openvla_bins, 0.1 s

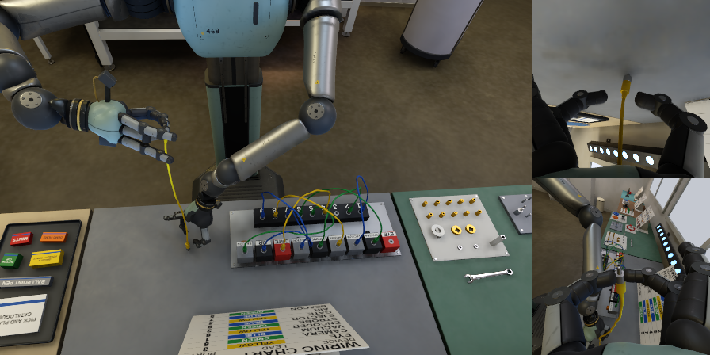R -197 -102 664, 95 10 30, 19 59 -79, 6, tips 0 -14 128, 23 77 145, 0 9 130, -23 84 143. L -250 198 1061, -41 78 47, 71 60 -36, 32, tips 0 26 129, 23 -103 129, 0 -24 131, -23 -102 130. Base. Camera 1049, 5 -56 -83

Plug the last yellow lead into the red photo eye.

128 128 128 128 128 128 0 128 128 128 128 128 128 128 128 128 128 128 128 128 128 128 128 128 128 65 128 128 128 128 128 128 128 128 128 128 128 128 128 128 128
